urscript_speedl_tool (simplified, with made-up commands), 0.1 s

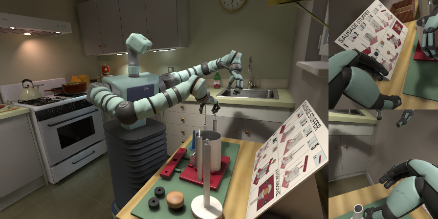R 194 259 825, -10 86 50, 98 0 19, 49, tips 13 9 105, 18 70 106, 4 70 105. L 341 187 910, -33 94 -9, -27 0 96, 39, tips 13 -13 104, 18 -65 106, 4 -65 105. Base. Camera 448, -2 28 96, 100 6 0

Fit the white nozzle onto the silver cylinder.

right: speedl(in_tool([-0.088, -0.002, 0.154, 0.00, 0.00, 0.00]), a=5)
right: rq_move(114)
right: set_thumb([0.000, 0.042, 0.001])
right: set_index([0.000, -0.025, 0.000])
right: set_middle([0.000, 0.000, 0.000])
left: speedl(in_tool([0.000, 0.000, 0.000, 0.00, 0.00, 0.00]), a=5)
left: rq_move(129)
left: set_thumb([0.000, 0.000, 0.000])
left: set_index([0.000, 0.000, 0.000])
left: set_middle([0.000, 0.000, 0.000])
set_base([0.000, 0.000, 0.00])
